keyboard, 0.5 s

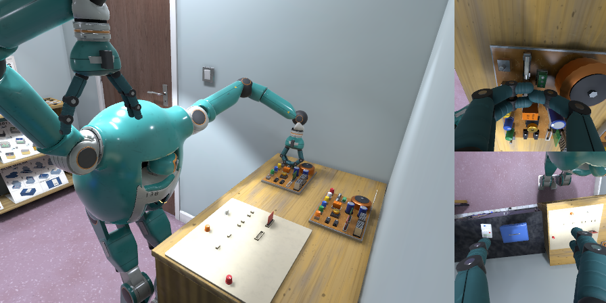R -240 176 542, 0 100 0, 61 0 79, 126, tips 0 -75 146, 12 74 147, -12 74 147. L 341 589 1225, -7 99 -12, 84 0 -54, 0, tips 0 6 129, 12 -4 130, -12 -4 130. Base. Camera 624, 2 40 92, 100 -5 0

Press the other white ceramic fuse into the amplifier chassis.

L> d3 f2 w4
